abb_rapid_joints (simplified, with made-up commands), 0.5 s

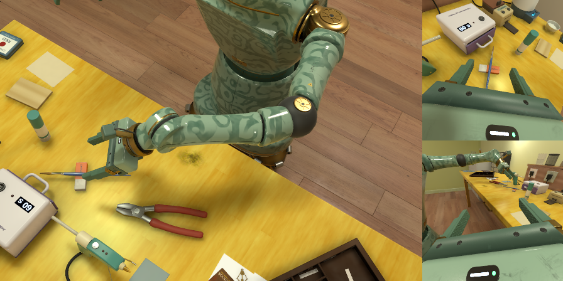R joints 7 50 53 116 -70 95 -96, 454 -372 111, 43 90 -7, 87 -40 29, 110. L joints 123 20 -85 65 -92 53 -26, 798 -2 101, 48 -66 -58, -81 -58 0, 79. Torso joints 57. Camera 1050 459 984, -44 -27 -86, -58 81 4
T_ROB_R: MoveAbsJ [6.5,50.1,53.4,116.0,-70.3,95.0,-96.4], v10, fine, tool0;
T_ROB_R: g_MoveTo 110.0;
T_ROB_L: MoveAbsJ [122.6,19.7,-84.9,65.1,-92.2,52.5,-25.5], v10, fine, tool0;
T_ROB_L: g_MoveTo 79.2;
Set_torso [57.2];

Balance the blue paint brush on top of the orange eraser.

T_ROB_R: MoveAbsJ [6.5,50.1,53.4,116.1,-70.4,95.0,-96.4], v10, fine, tool0;
T_ROB_L: MoveAbsJ [123.9,21.9,-84.7,67.7,-92.1,53.9,-25.0], v40, fine, tool0;
